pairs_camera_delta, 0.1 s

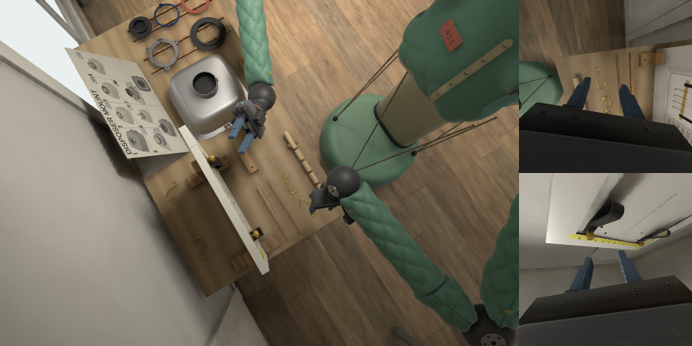R -60 -84 949, -32 73 -60, 42 68 60, 46. L 197 112 1091, -12 42 90, -97 14 -19, 52. Base. Camera 1261, -1 -16 -99

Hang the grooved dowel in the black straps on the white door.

R: position x=+0 y=+0 z=+0 | L: position x=+16 y=-11 z=+20 rotation rx=+5.9 ry=+0.4 rz=-7.2 | base forward=+0 left=+0 turn_left=+0.0
